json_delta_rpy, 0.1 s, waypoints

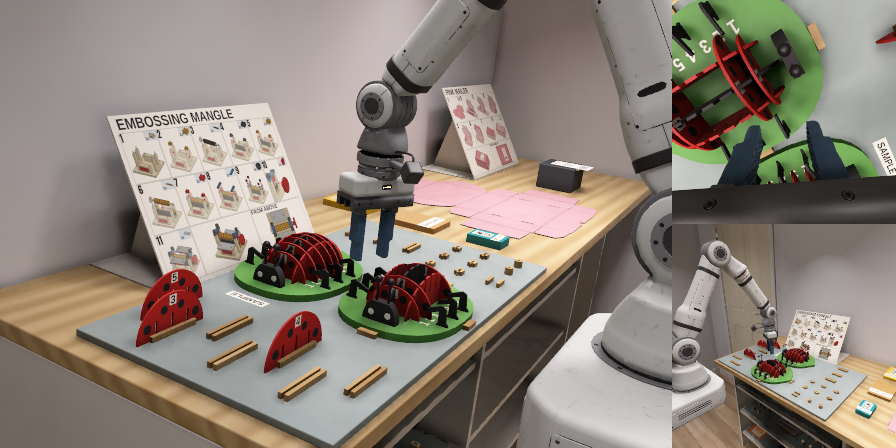R 495 -37 114, 0 0 -100, 41 91 0, 39. Base. Camera -6 884 459, 50 -82 -28, -83 -54 10

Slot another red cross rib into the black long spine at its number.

{"arm": {"position": {"x": 93.4, "y": 154.1, "z": 0.0}, "rotation": {"roll": 0.1, "pitch": 0.0, "yaw": -36.0}}, "base": {"forward": -0.5, "left": -0.1, "turn_left": 0.1}}
